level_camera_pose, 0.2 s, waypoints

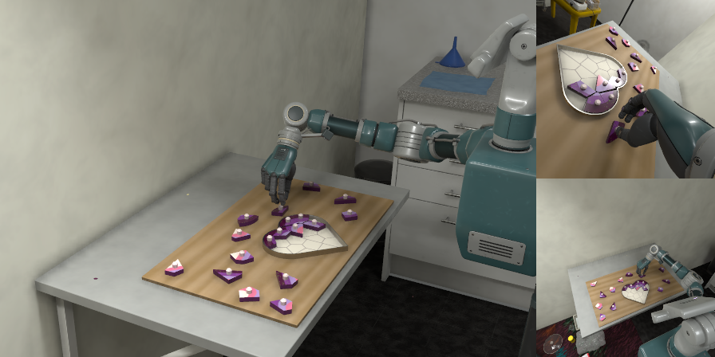R 53 790 1647, 0 100 -1, -45 -1 -89, 14, tips 15 32 125, 24 61 125, 6 61 125, -10 40 66, -21 39 60. Base. Camera 849, 1 41 91, 100 -2 0
R513698662500600499455499411014t500500500i500500500m500500500r500500500l500500500 B500500500

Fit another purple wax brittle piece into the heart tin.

R512699663500600500463500407014i500499500l501500500
